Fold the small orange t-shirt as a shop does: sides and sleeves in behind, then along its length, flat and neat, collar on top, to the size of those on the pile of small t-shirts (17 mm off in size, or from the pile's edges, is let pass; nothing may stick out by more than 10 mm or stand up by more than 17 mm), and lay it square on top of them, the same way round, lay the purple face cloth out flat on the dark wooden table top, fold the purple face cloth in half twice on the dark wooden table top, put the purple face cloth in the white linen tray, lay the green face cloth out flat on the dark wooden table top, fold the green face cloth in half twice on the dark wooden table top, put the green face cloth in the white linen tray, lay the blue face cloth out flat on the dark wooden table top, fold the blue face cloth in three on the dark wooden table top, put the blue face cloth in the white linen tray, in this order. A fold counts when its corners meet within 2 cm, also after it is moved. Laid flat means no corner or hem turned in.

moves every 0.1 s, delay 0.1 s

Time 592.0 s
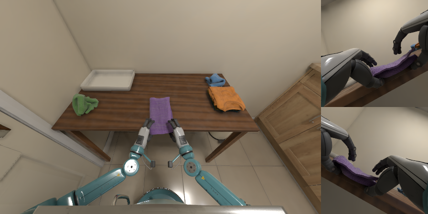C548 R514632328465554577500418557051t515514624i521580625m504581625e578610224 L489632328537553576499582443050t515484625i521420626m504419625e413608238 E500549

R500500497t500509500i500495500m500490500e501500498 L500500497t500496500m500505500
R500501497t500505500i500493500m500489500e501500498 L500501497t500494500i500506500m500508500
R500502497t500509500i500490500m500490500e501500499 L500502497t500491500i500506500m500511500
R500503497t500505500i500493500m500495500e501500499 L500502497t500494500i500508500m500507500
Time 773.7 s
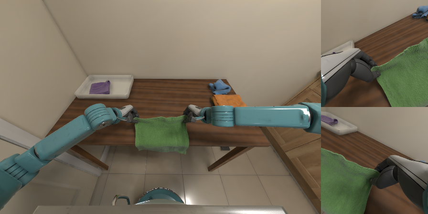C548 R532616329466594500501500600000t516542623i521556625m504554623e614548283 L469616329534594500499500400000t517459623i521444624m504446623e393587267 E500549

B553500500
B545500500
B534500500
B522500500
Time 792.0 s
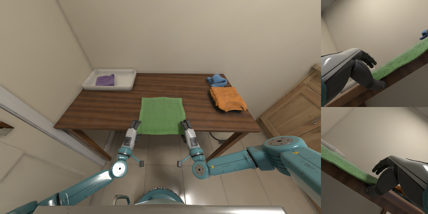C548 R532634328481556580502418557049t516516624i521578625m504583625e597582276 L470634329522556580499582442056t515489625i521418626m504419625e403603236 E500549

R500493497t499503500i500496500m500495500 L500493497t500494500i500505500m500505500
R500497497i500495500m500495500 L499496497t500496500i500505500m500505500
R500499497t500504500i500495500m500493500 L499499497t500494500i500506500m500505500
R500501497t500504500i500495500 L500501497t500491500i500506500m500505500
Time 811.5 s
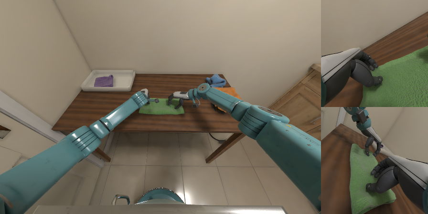C548 R522630369468595498421474556031t515524624i521570626m504570625e578569294 L480631382516595529519526405031t515476624i521430626m504430625e433587287 E500549

R499501496500501500500 L501501501500501500500t500500501
R498501493500503500500t500499500 L501502501500503500500
R498500491500504500500 L502502501500504500500
R498500489500504500500 L502501502500505500500
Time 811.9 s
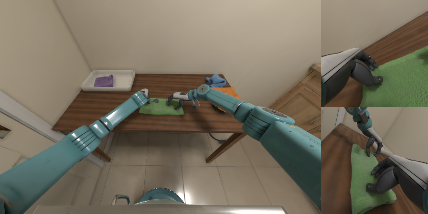C548 R521630366468595499423475559030t515524624i521570626m504570625e583570293 L481631383517595528516525405030t515475624i521430626m504430625e433586287 E500549

R497501487500505501500t500498501 L503501502501505500500t500501500
R496501485500506501500 L503501502501506500500t500502500
R495501482500507500500 L504502502500507500500
R494501481500508500500 L505501502500508500500
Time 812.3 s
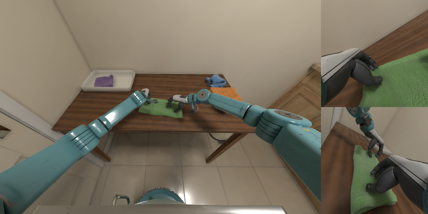C548 R520630360468595502429474565031t515524624i521570626m504570625e592568290 L482631383519594527508526404031t515476624i521430626m504430625e432585288 E500549

R492501479500510500500 L507501502500510500500t500502501
R493500481500508500500 L507501502500510500500
R496500488499504501500t501498501 L505500502500506500500
hold
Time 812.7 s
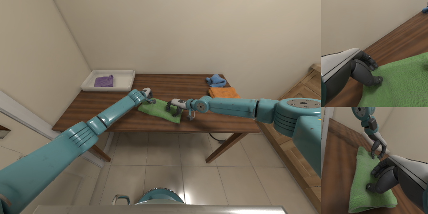C548 R517630354468595506435474571031t515524624i521570626m504570625e596559291 L484630384522594524497526403031t515476625i521430626m504430625e431583289 E500549

L502501500500501500500
Lt501501500
hold
R499501500t501498500
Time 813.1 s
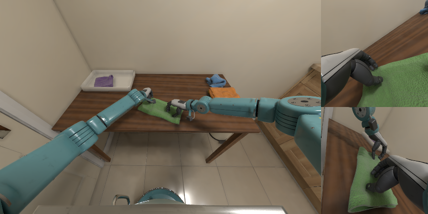C548 R517630353468595505436474572031t515524625i521570626m504570625e596557292 L485630384522595524495526403031t515476625i521430626m504430625e431583289 E500549

Re503512495
Re505522490
Rt500498500e505525487
Rt500498500e502524487 L500501500t501502500
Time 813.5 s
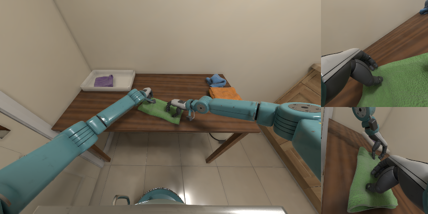C548 R517630353468595505436474572031t516524625i521570626m504570625e597564288 L485630384522595524495526403031t515476625i521430626m504430625e431583289 E500549

Re500524487
Re499524487
Re497524487
Re495524487
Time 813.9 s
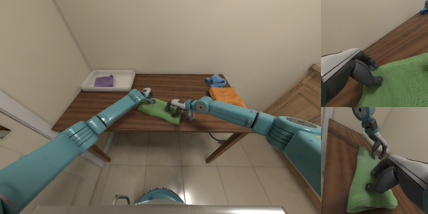C548 R517630353468595505436474572031t516524624i521570626m504570625e597571285 L485630384522595524495526403031t515476624i521430626m504430625e431583289 E500549

Re493523487
Re492523487
Rt499498500e490523487
Re490519489
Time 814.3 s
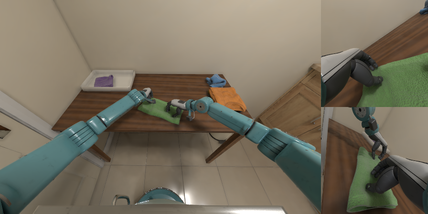C548 R517630353468595505436474572031t516524624i521570626m504570625e593583278 L485630384522595524495526403031t515476624i521430626m504430625e431583289 E500549

hold
hold
hold
R498501494500504500500 L503501501500502500500
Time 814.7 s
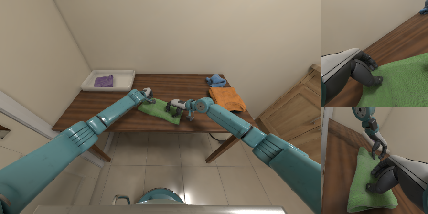C548 R517630353468595505436474572031t515523624i521570626m504570625e591586277 L485630384522595524495526403031t515476624i521430626m504430625e431583289 E500549

R492501483500510500500 L508501501501507500500
R487501475500513500500 L512501500501512500500
R484500475500514501500 L515500500500513500500
R483501478500514501500 L516499500500513500500
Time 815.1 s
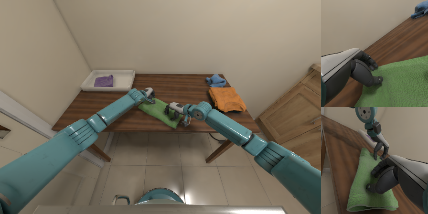C548 R514630346469595509446474580031t514523624i521570626m504570625e592590272 L488630384524594522484526405032t515476624i521430626m504430625e431582291 E500549

R482501480500514500500 L518499499500514499500
R482500482500514500500t501499501 L517498499500514499500
R481500485500513500500 L517499498500513500500
R482500488500512500500 L517499498500512500500
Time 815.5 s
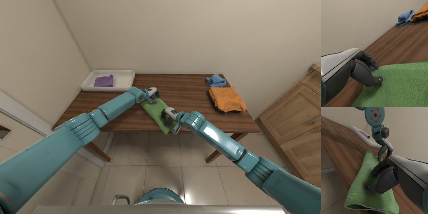C548 R505630338471594516465474590031t514523625i521570626m504570625e583601261 L496630383529594516464526410033t515477624i521430626m504430625e435576294 E500549

R483500491500512500500 L517500497500512500500
R484501493500511500500 L515500497500511500500
R485501495500509500500 L515501496500509500500t500499500
R488501497500508500500 L513501497500508500500
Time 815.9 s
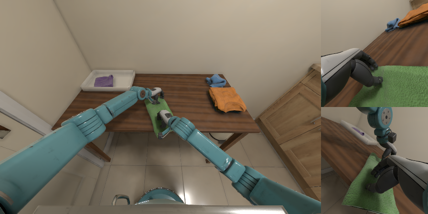C548 R500630335474594520479474594032t515523625i521570626m504570625e574605257 L502630381530595511452526416033t515478624i521430626m504430625e439574296 E500549

R489501499501507500500 L512502498500507500500
R491501500501506500500t501500500 L510501498500507500500
R492500500500505500500 L508501497501506500500
R494500500500505500500 L507502498501505500500
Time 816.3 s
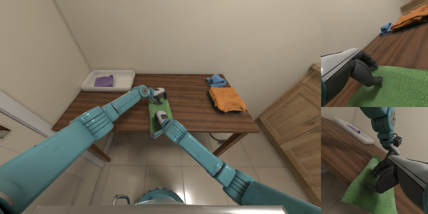C548 R496630335476594523488474596031t515523625i521570626m504570625e566608255 L507630380532594508444526421032t515477624i521430626m504430625e446572296 E500549

R494500501500504499500 L506502498500504500500
R496500501500503500500 L505502498
R498501501 L502502500500501500500
L501501500
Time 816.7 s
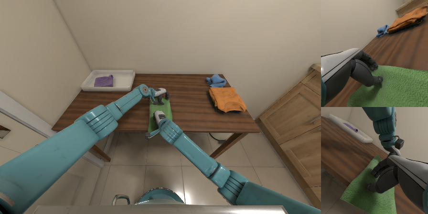C548 R494630335477594524493474596031t515524625i521570626m504570625e562608254 L509630379532594507440526424031t515476624i521430626m504430625e451571297 E500549

Rt501500499
hold
hold
hold
R500492500t500499500 L500493501
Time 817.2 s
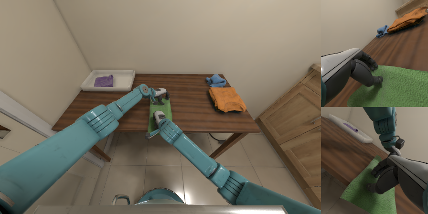C548 R493630335477594524493474596031t516524624i521570626m504570625e562608254 L509630379532594507440526425031t515476624i521430626m504430625e451570297 E500549

R500484500e504496510 L499485500500499500500
R501481500501500501500t500499501e509494513 L497480499501497499500e468500503
R503483500502501501500t500496501i500504500m500504500e510496508 L494480497501495497500t500503500i500497499m500497500
R506486498503501502500t500491500i500509500m500510500 L488483491502492496500t500508500i500492499m500492500
